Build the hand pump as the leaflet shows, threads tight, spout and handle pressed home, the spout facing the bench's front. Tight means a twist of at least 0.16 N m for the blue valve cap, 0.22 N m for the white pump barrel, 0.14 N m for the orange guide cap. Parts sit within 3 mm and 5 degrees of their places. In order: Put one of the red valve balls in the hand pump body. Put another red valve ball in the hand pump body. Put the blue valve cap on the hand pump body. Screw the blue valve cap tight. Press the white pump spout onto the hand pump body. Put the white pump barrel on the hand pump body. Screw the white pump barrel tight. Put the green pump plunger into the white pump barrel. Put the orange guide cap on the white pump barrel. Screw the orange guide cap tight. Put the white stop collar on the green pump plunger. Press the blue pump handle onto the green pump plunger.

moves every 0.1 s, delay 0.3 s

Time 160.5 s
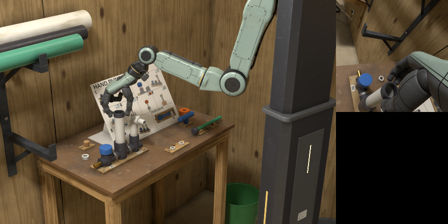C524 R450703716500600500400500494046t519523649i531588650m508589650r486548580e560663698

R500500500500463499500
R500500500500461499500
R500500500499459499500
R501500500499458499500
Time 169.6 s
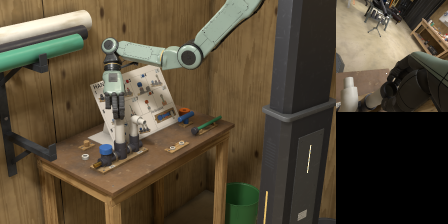C524 R450703717500600500507500400039t519526649i531585650m508584650r487548580e522643715

R501501499500529500500t506548481i497479493m499480491
R501500499500535500500t506543483i497480494m499481492r500500496
R500500498500537500500t506541485m500482493r500500497
R500500498500537501500t505536487i498482495m500483494r500500497
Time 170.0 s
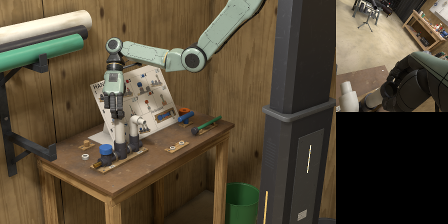C524 R449704717500600500488500401035t519528648i531583649m508582649r487548578e527647714

R500500498500537501500t505532490i498485496m500486495r500501497
R499500498500537501500t504526493i498489498m500489497r500501497
R499500498500536500500t504520495i498492498m501492498r500501497
R499500498501535500500t503514497i499494499m501495499r500501497
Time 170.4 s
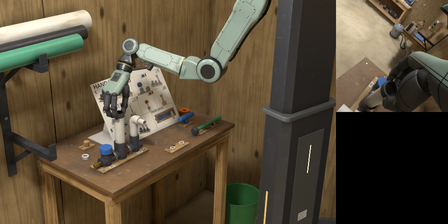C524 R450704717500600500437500422034t518529648i531583649m507582649r487548573e542656709

R499501498501534501500t503512498i499495499m501496499
R499500499500532501500t503514498i499494499m500495499r500501498
R499500499500531500500t504519496i499492499m500493498r500502499
R499501499501530500500t504522495i499491498m500491497
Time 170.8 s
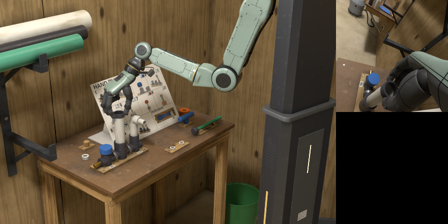C524 R450704717501600500406501467036t519528649i531583650m508582649r487550569e555662701

R499501499501530501500t504521495m500492497
R499500499501530501500t504519496i499493498m500493498
R499500499501530500500t504518496m500494498
R498500499500530500500
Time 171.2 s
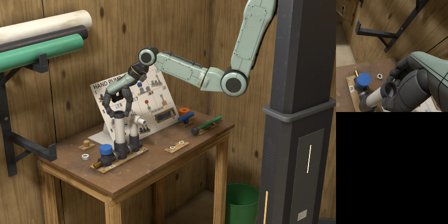C524 R450704717500600500401501514036t519528649i531583650m508582650r486552568e561664696

R498500499500530500500
R498500499501532500500
R498500500501534500500t504519495i499492498
R498500500500536500500t504520495m500493497
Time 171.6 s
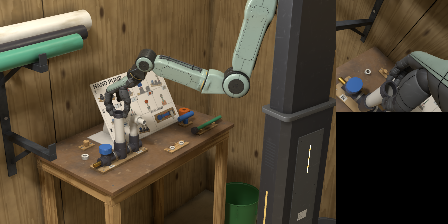C524 R450704717500600500418500557036t519528649i531583650m508582650r486552568e561664694

R498500500500537499500t504521495m500492497
R498500500500537499500t504524494i498490498m500491497
R498500500501537500500t505527493i498488497m500489497
R498500500501533499500
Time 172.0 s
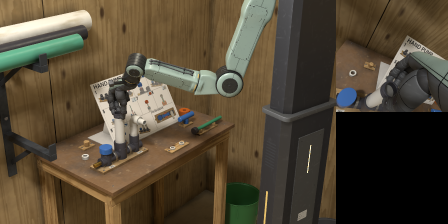C524 R450704717499600499457500590036t519528649i531583650m508582649r486552568e552662691

R498500501500525499500
R499499501500516500500t505526493i498489497
R499499501500507500500
Rt505524494m500491497
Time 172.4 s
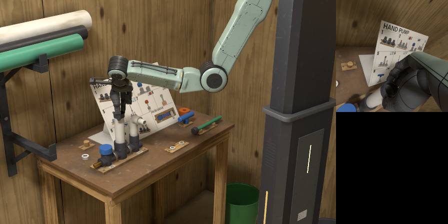C524 R450704717499600500510500600035t519528649i531583650m508582649r486552568e537656689

hold
hold
Rt502512498i499495499m500495499
Rt499500500i500499500m500499500
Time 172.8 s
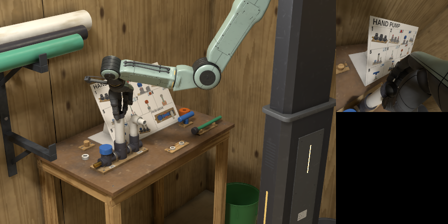C524 R450704717500600500524500597035t519528649i531583650m508582650r486552568e533653689

R498500501500499500500i500501500m500501500
R499500501500496500500t500500499
R499500500500490500500t501500500i500501500m500501500
R500500500500483500500t501500500i500502500m500501500
R500500500500472500500t501497500i500504500m500504500
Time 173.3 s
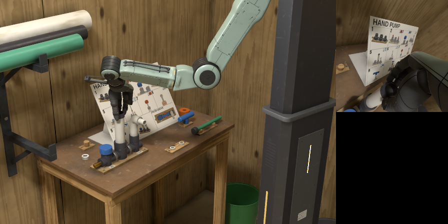C524 R450704717500600500523500597038t518526649i531584650m508583650r486552568e533653689

R500500500500463500500i500503500m500504500
R501500500500460500500t500497500
R501500500500462501500t500499500m500502500r500498504
R500500500500464501500t500501500i500501500r500497507
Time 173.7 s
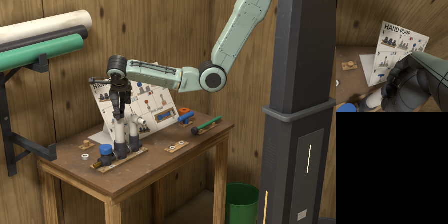C524 R449704717500600500496500600042t519524649i531586650m508585650r486552568e540657690

R500500500500466501500r500497508
R500500500500468501500r500499507
R500501500500469501500r500499505
R500500500499469500500r500500503
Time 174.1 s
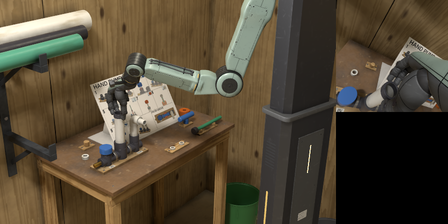C524 R450704717501600500441500581047t519522649i531588650m508589650r487550571e555662692

R500500500499470500500
R500500500500471501500r500500501
R500500500500471500500
R500500500499470500500
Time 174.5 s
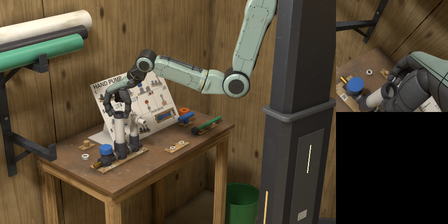C524 R450704717500600500410500543046t519523649i531588650m508589650r487548579e562664694

R500500500499470500500
R500501501500469500500
R500501501500468500500
R500500500499466499500
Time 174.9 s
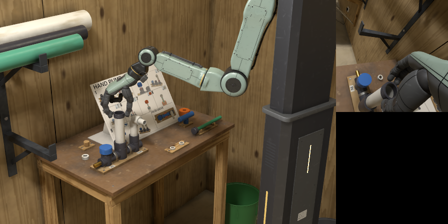C524 R449704716500600500400500498046t519523649i531588650m508589650r487548580e560664697

R500500500499464499500
R500500500500462499500
R501500500500460499500
R501499500500458499500
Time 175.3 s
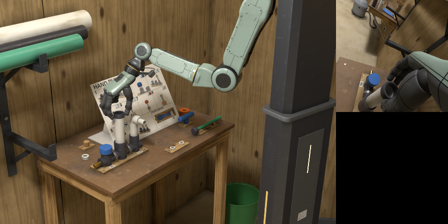C524 R449704716500600500413500451046t519523649i531588650m508589650r487548580e552661703

R500499500500457499500
R500499500500460499500
R500500500500469499500
R501500500500479499500
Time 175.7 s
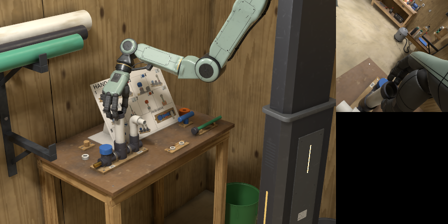C524 R450704716499600501458500409046t519523649i531588650m508589650r487548580e537653711

R501499499500490499500
hold
hold
hold
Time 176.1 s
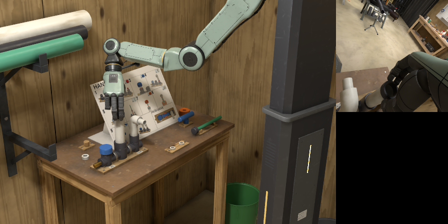C524 R450704716499600500505500400046t519523649i531588650m508589650r487548580e523644715

Rt500503500i500498500m500497500
R500500501500501500500t500505500i500496500m500495500
R500500501500502500500t500505500m500495500
R500500500500503500500t500499500i500496500m500496500
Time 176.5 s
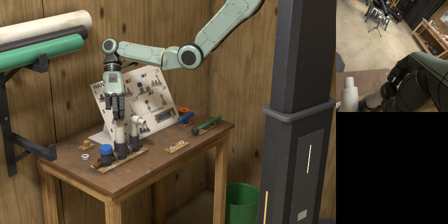C524 R450704716500600500507500400046t519523649i531588650m508589650r487548580e522643715

R500500499500509500500t501509498m500496498
R500500499500517500500t503532491i498487497m500486495r500500497
R501501500500526500500t506550480i497478493m499479491r500500496
R501500499500533500500t507551478i497476492m499478491
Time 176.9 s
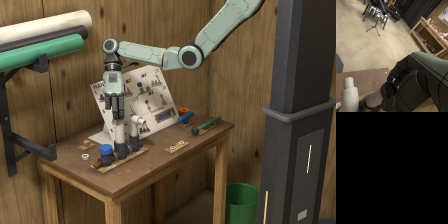C524 R450704716500600500502500400040t519525649i531584650m508584650r487548580e523644715

R500500499500536501500t507548480r500500497
R500500499500537501500t507543483i498479493m500480492r500500497
R499500498500537501500t506537487i498482495m500483494r500500497
R499500498500537500500t505530491i498486497m500486496r500501497
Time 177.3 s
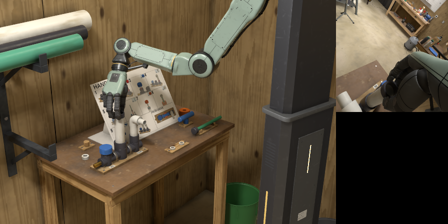C524 R450704717501600500461500408034t518529648i531583650m507582649r487548576e533651713

R499500499500537500500t504523494i498490498m500490497r500501497
R499500499500536501500t504516497i499493499m500493499r500501497
R499500499501534501500t503510498i499496499m500496499r500501497
R499500499501533501500t503508498i499497499m500497499r500501497
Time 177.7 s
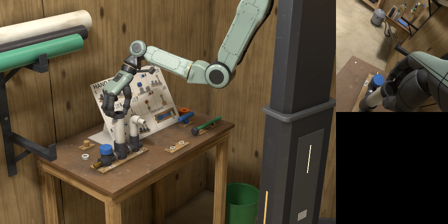C524 R450704717501600500417501444034t518529648i531583650m508582649r487549572e548659706

R499501499500532501500m500498499r500501498
R499500499500530500500t503514498i499495499m500496499r500501499
R499500499501529500500t504524495i499491498m500492498r500501501
R499500499501530500500t505535489i498484496m500485495
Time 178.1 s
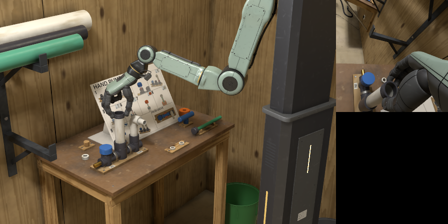C524 R450704717500600500400500493037t519527648i531583650m508582649r487550568e559663699

R499500499501530500500t505538487i498483495m500484494
R499500499501530500500t505534489i498484496m500485495r500500499
R498500500500530500500t505531491i498485496m499486495
R498500500500531500500t504527493i498487497m499488496
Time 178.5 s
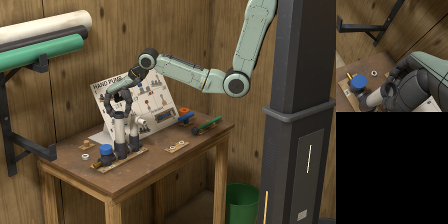C524 R450704717500600500407500538035t519528648i531583650m508582649r487551569e562664695

R498500500501533500500t504522495i498490498m500491497
R498500500501536500500t504517496i499493498m500494498
R499500500500537500500t504514498i499495499m500495499
R499500500500537499500t504512498m500496499
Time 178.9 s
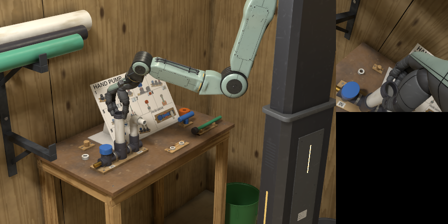C524 R450704717500600499435500576035t519528649i531583650m507582650r487551568e559663693

R498500501500537499500t503514498i499494499m500495499
R499500500501535499500t503516496m500494498
R499500500501529499500t504517496
R499500501500520499500t504516497
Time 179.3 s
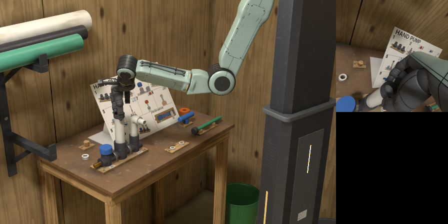C524 R450704717499600499485501599036t519527649i531583650m508582650r487551568e546660690

R499500501500510499500t504518496i499492498m500493498
Rt504521495i499491497m500492497
R499500501500501500500i499491498
hold
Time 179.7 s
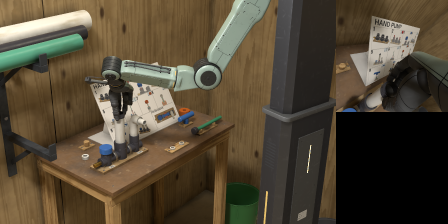C524 R450704717500600500523500597036t519527649i531583650m507582650r487551568e534654689

Rt505524494i498490498m500491497
Rt503517496i499492498m500493498
R499500501500499500500t501505499i500498499m500498499
Rt500499500i500501500m500501500
R499500501500499500500i500501500
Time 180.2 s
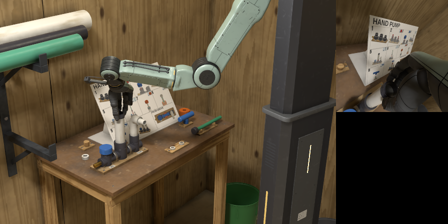C524 R450704717500600500524500597035t519528649i531583650m507582650r487551568e532653689

R499500501500496500500t500499500i500501500m500501500
R500500500500490500500i500501500m500501500
R500500500500482500500t501498500i500504500m500504500
R500500500500470500500t500497500m500505500
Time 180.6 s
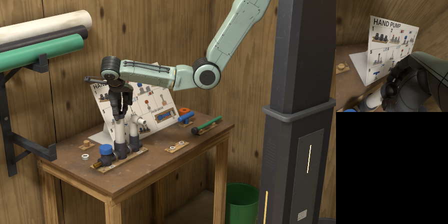C524 R450704717500600500523500597039t518525649i531584650m507583650r487551568e533653689

R501500500500462500500
R501500500500460501500t500499500r500499503
R500500500500462501500t501501500r500499506
R500500500500464501500i500501500m501500500r500499506
